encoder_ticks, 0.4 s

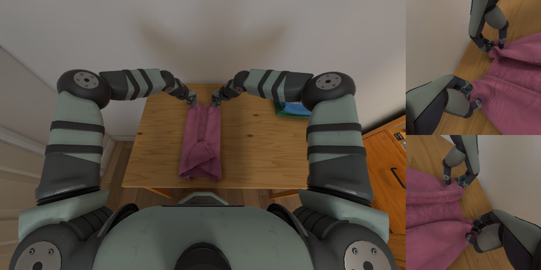R joints 106 18 54 79 36 2 -47, 616 -71 15, -4 -2 -100, 92 40 -5, 3, tips 14 37 100, 18 51 104, 4 53 103, -11 52 102. L joints 107 14 50 76 32 -2 -46, 622 62 12, -5 1 -100, -90 43 5, 4, tips 14 -35 101, 18 -52 104, 3 -53 104, -11 -53 102. Torso joints 647. Base. Head 0 60. Camera 122 0 563, 49 0 -87, 0 -100 0
3256,2247,2667,2948,2459,2073,1511,3,14,37,100,18,51,104,4,53,103,-11,52,102,3267,2209,2616,2912,2409,2024,1525,4,14,-35,101,18,-52,104,3,-53,104,-11,-53,102,647,0,0,2048,2048,2732

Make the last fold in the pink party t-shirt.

3258,2252,2667,2958,2459,2077,1512,0,13,37,101,17,47,103,4,50,103,-11,48,102,3269,2214,2615,2923,2409,2030,1526,0,14,-40,100,17,-46,102,3,-48,103,-11,-49,102,647,0,0,2048,2049,2732
